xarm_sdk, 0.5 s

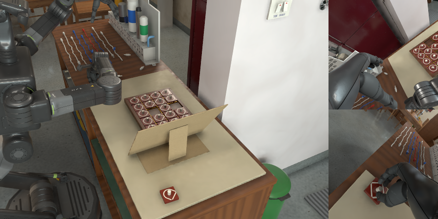R 379 229 49, 0 0 -100, -17 99 0, 19, tips 15 30 124, 24 64 125, 6 65 125, -10 40 66, -21 39 60. L 469 187 413, 0 0 -100, -100 0 0, 96, tips 15 12 123, 21 -106 124, 4 -106 125, -13 -107 122, -28 -104 102. Base. Camera 163 -1155 926, 33 72 -61, 91 -41 1
right.set_servo_cartesian([379.5, 228.7, 49.3, 179.9, -0.2, -170.2])
right.set_gripper_position(169)
right.move_thumb(15.4, 30.2, 124.2)
right.move_index(23.7, 63.6, 125.2)
right.move_middle(6.2, 64.9, 124.9)
right.move_ring(-10.2, 40.1, 66.1)
right.move_little(-21.3, 38.9, 59.6)
left.set_servo_cartesian([468.6, 187.4, 413.0, 179.9, -0.2, -90.0])
left.set_gripper_position(850)
left.move_thumb(15.1, 12.0, 123.1)
left.move_index(21.1, -105.7, 124.2)
left.move_middle(4.0, -106.2, 125.3)
left.move_ring(-12.5, -106.9, 121.5)
left.move_little(-28.1, -104.4, 102.2)
base.move(0.0, 0.0, 0.0)

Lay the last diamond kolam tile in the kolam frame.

right.set_servo_cartesian([379.9, 228.7, 40.7, 180.0, -0.1, -170.2])
right.set_gripper_position(49)
right.move_thumb(15.4, 36.9, 124.1)
right.move_index(23.7, 55.6, 125.3)
right.move_middle(6.2, 56.8, 125.0)
right.move_ring(-9.3, 40.1, 66.2)
right.move_little(-21.3, 38.9, 60.0)
left.set_servo_cartesian([468.4, 187.2, 413.2, 179.9, -0.1, -90.0])
